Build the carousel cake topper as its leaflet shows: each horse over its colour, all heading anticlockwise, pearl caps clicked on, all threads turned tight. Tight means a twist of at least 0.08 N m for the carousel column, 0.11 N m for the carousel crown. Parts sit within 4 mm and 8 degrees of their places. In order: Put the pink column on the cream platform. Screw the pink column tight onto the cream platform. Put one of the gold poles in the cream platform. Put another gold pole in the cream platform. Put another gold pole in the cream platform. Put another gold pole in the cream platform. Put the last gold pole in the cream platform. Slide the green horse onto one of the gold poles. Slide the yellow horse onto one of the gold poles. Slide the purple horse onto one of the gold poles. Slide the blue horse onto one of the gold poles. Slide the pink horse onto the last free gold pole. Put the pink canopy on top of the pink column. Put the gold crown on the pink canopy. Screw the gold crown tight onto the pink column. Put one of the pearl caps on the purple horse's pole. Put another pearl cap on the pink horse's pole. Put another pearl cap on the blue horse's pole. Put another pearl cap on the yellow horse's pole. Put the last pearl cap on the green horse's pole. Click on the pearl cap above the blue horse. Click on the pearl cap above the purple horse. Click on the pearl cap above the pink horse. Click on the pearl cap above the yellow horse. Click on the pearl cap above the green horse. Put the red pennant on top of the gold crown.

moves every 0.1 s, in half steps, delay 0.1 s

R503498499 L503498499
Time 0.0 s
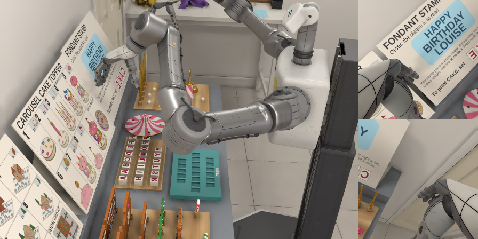C531 R491655705500600500404500527104t509490633i525612635m507613635r489613631e577646744 L460658571500600500596500473103t509510633i525388635m506387635r489387631e512651491

R503496499 L503496499
R503486499e496490498 L503486499e496492503
R503474499e496478498 L503476499e496478503
R503464499e496466498 L503464499e498466504
R503456499e495462497 L503454499e497462505
R502448501e493458496 L503446499e495458509
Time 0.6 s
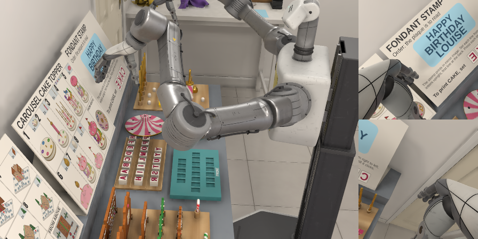C531 R491651705500600500404500526104t509490633i525612635m507613635r489613631e577642744 L460653571500600500596500473103t509510633i525388635m506387635r489387631e512646491

R503450499e495458497 L503450499e495458506
R503452499e495458497 L503454499e496458503
R503454499e496458498 L503454499e496458503
R503454499e496458498 L503454499e498458504
R503460499e496462498 L503460499e496462503
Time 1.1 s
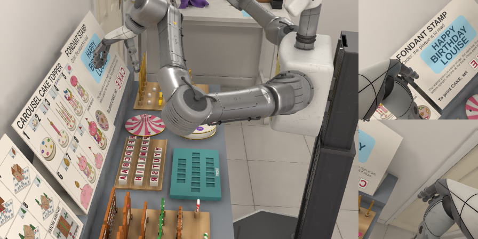C531 R491638705500600500404500526104t509490633i525612635m507613635r489613631e577628743 L460640571500600500596500473103t509510633i525388635m506387635r489387631e512633492

R503458499e496462498 L503460499e496462503
R503456499e496460498 L502456501e495460504
R503456499e496460498 L503456499e496460503
R503456499e496460498 L503456499e496460503
R503454499e496458498 L503454499e496460503
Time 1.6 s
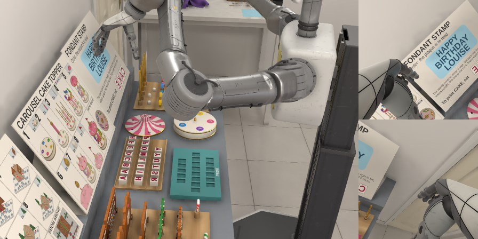C531 R491627705500600500404500527104t509490633i525612635m507613635r489613631e577617743 L460629571500600500596500473103t509510633i525388635m506387635r489387631e512622492

R503454499e496458498 L503454499e496458503
R503454499e496458498 L503454499e496458503
R503458499e496460498 L503456499e496460503
R503458499e496460498 L503458499e496462503
R503456499e495460497 L503456499e496460503
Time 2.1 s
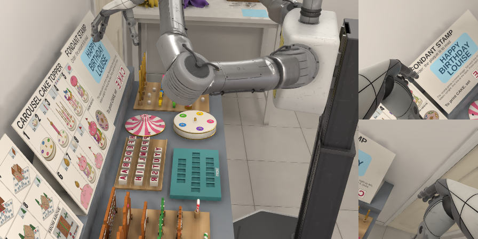C531 R491616705500600500404500527104t509490633i525612635m507613635r489613631e577606743 L460618571500600500596500473103t509510633i525388635m506387635r489387631e512611492

R503454499e495458497 L503456499e498458504
R503460499e496464498 L503460499e496462503
R503470499e497468501 L503470499e497470501
R503484499e497482501 L503484499e497482501
hold
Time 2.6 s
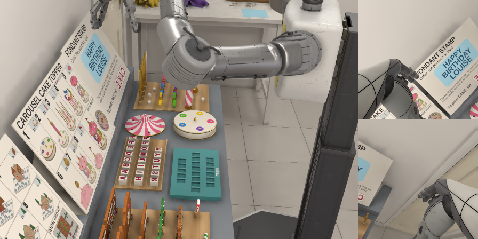C531 R491607705500600500404500526104t509490633i525612635m507613635r489613631e578597744 L460609571500600500596500473103t509510633i525388635m506387635r489387631e512602491

hold
hold
hold
hold
B497502503
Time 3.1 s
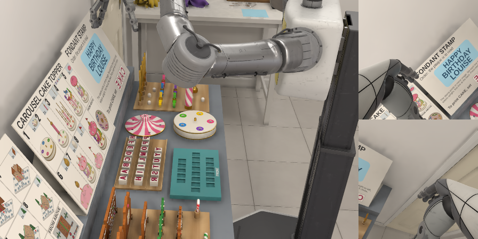C531 R491607705500600500404500527104t509490633i525612635m507613635r489613631e578597744 L460609571500600500596500473103t509510633i525388635m506387635r489387631e512602491

L503496499 B487508513
B474516527
B461523539
B453528547
B450530550
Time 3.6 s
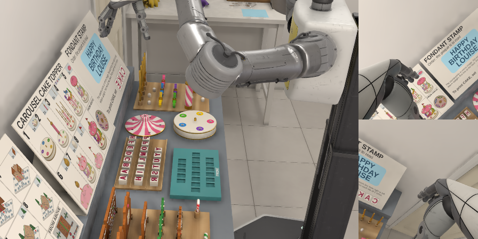C531 R492607685500600499402501518104t509490633i525612635m507613635r489613631e576597732 L471609549501600499598499482103t509510633i525388635m506387635r489387631e527602475

B453528547
B460524540
B471517529
B486509515
hold
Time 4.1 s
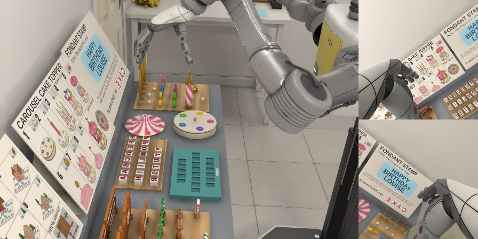C531 R499606647500600500400500505104t509490633i525612635m507613635r489613631e574598704 L498608509500600501600500495103t509510633i525388635m506387635r489387631e565602444

hold
R499500502
hold
hold
hold
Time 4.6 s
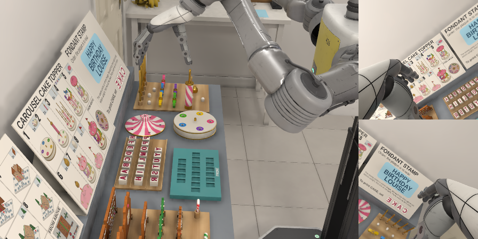C531 R498607648500600500400500504104t509490633i525612635m507613635r489613631e574597704 L497609510500600500600500496103t509510633i525388635m506387635r489387631e566602443

hold
hold
hold
hold
Lt500499500i500499499
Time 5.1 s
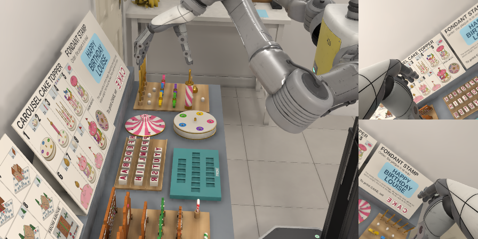C531 R498607648500600500400500504104t509490633i525612635m507613635r489613631e574597704 L497609510500600500600500495103t509510633i525388635m506387635r489387631e566602444

Lt502485504i501493497m500493499r500498500
Lt509446503i502476488m499478496r498488496
Lt515412488i503463476m499459485r496472487
Lt518408469i503467474m498463482r494467482
Lt514434464m499472481r494472480
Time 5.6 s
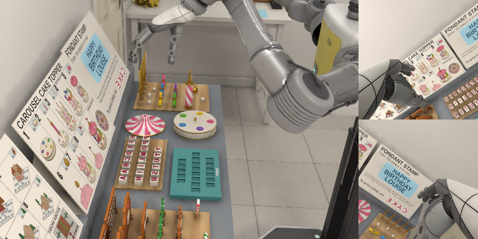C531 R498607648500600500400500504104t509490633i525612635m507613635r489613631e574597704 L497609510500600500600500496061t523429627i528353613m505349623r485360620e566602444

Lr496485487
Lt503489489i500501500m500494494r498493493
Lt500499498i501502502m500517513r500503503
Lt499505501i502515512m500576523r502541523
Lt498514501i503519514m501614488r506596510
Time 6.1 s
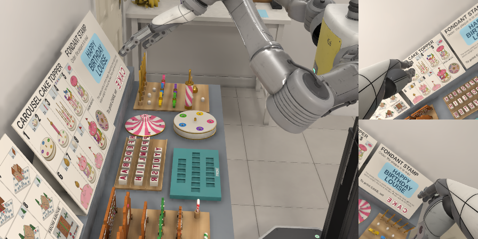C531 R498607648500600500400500504104t509490633i525612635m507613635r489613631e574597704 L497609510500600500600500496022t530397602i529356616m505362630r482356617e566602444

Lt497517501i503522513m501594446r508606461
Lt498513500i501515507m501544437r506569436
Lt499506500i500508503r503520451
Lt500502499i500502499
Lt500500498i501498498m500501496r500499493
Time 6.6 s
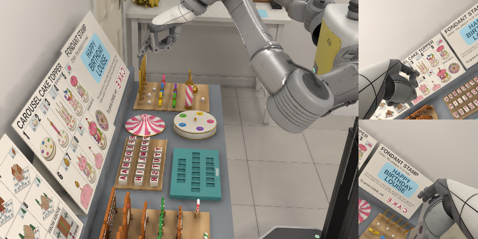C531 R498607648500600500400500504104t509490633i525612635m507613635r489613631e574597704 L497609510500600500600500496000t527414603i531383633m505457572r490461568e566602444

Lt500501499i501497498m500500498
Rr500495501 Li500498499m500500498
Rr499471498 Lt500501501r500499499
Ri501500500r499437474
Rr501439447
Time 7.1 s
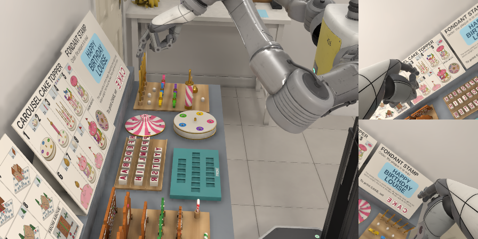C531 R498607648500600500400500504104t509490633i525612635m507613635r487593631e574597704 L497609510500600500600500496000t527415602i531381631m505456570r489459563e566602444

Rr505466447
Rr502493469
Rr499498491
Rr500499495
Le502490501
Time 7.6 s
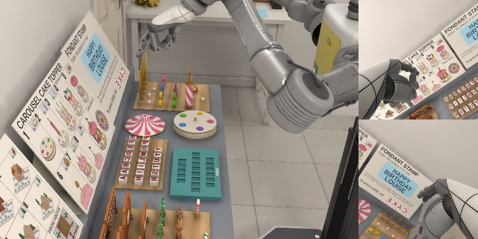C531 R498607648500600500400500504104t509490633i526612635m507613635r489543574e574597704 L497609510500600500600500496000t527415602i531381631m505456570r490459563e566602444

Rr500501497 Le517466493
Le530444489
Le533436492
Le534438495
Le532442498
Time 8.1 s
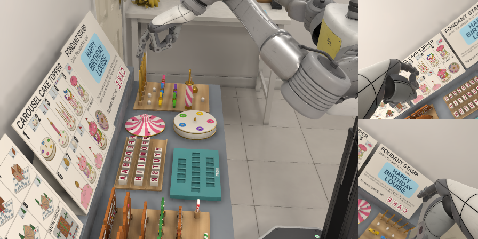C531 R498607648500600500400500504104t509490633i526612635m507613635r489544571e574597704 L497609510501600500600499496000t527415602i531381631m505456570r490459563e571592442

Le531444500
Le527448505
Le526450506
Le522452509
Le521452511
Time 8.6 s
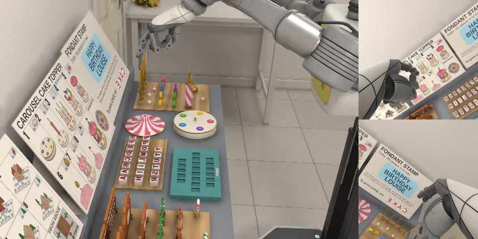C531 R498607648500600500400500504104t509490633i526612635m507613635r489544571e574597704 L497609510501600500600499496000t527415602i531381631m505456570r490459563e581575442

Le520452514
R504502500t501504501i500498501m500498500 L505502503501502503500e520458513
R511522492500498500500t501507501i500494501m500495500 L514522512502510505500e518484500
R519548485500496500500t502510500i500491500m500492500 L527548523503520508500e514512485
R531580475500494500500t502510500i500492499m500490500 L538572531504532513500e514534471
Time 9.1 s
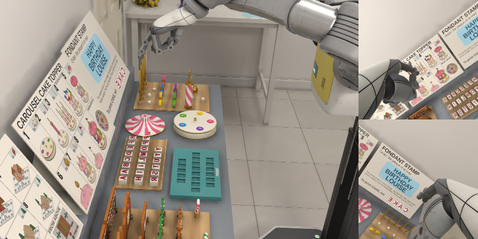C531 R500611646500600500400500503093t510497634i526605637m506608635r489544571e574600706 L499614513498600501599503489000t527415602i531381631m505456570r490459563e587569442

R539602468500492500500t502510500i500495498m500489500 L544586536505538516500
R545616465500492500500t502510500i500495499m500489500 L549594541505540516500
R545618465500492500500t502510500i500493500m500489500 L550596543507542517500
R544620466498492499500t502511500i500490500m500489500 L550594543508542515500
R542620465498492499500t502510500i500489500m500489500 L550596543508542515500e498548481
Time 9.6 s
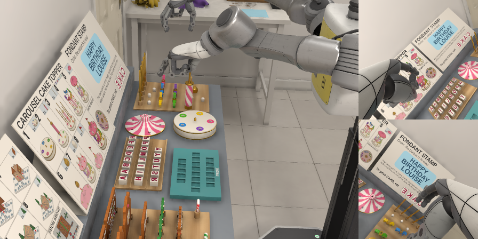C531 R510640638500600501400500496063t512513634i526594635m506590635r489544571e579612711 L510637523484599507588517456000t527415602i531381631m505456570r490459563e590581434

R541616467498492499500t500503500i500489500m500495500 L550596543508542515500e491550487
R540608469500494500500t500502500i500495500m500495500 L550596543507542517500
R533584474500494500500t500502500i500495500 L548596542507542517500
R523556480t500507499i500498500m500496499r500500499 L548596542508542515500
R512526490t500499500i500499500m500499500r500500501 L548598542506542514500
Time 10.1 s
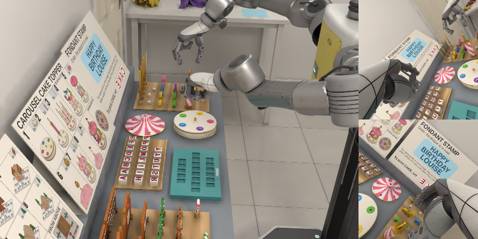C531 R518665631499600500400499491046t514520634i526582635m506582635r489544571e581623712 L521661535475595519563531429000t527415602i531381631m505456570r490459563e587597431

R506510496t500501500i500499500m500499500r500500501 L548598542506542514500
R504500502t500498500m500501500 L546596541507542517500
L544594541507540517500
Rr500500499 L539578533507534513500
L529558526504526509500
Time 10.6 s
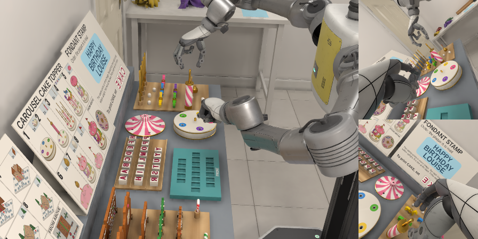C531 R519666631500600500400500491046t514520634i526582635m506582635r489544572e581624712 L532684546472590533531541414000t527415602i531381631m505456570r490459563e583623430

L515532514502514505500
hold
L502500501
hold
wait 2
R503498499 L503498499
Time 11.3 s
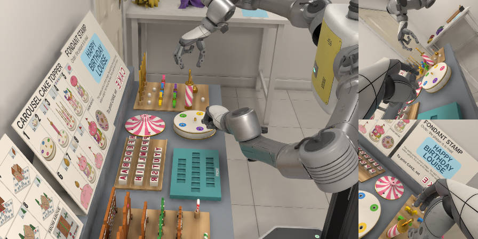C531 R519666631500600500400500491046t514519634i526582635m506582635r489544571e581624712 L534688548472589535525542413000t527415602i531381631m505456570r490459563e583628431

L503496499
hold
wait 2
R502518501
R502542501
R502562501498500499500
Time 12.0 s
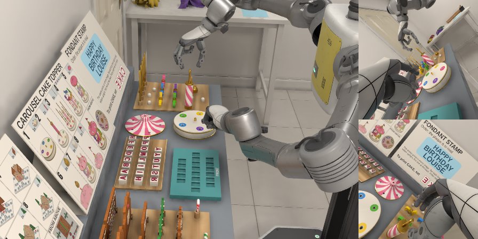C531 R519669631500600500400500491046t514519634i526582635m506582635r489544571e581626712 L534688548472589535525542413000t527415602i531381631m505456570r490459563e583628430

R502566501
R504564502
R504558500
R503544499
R503528499
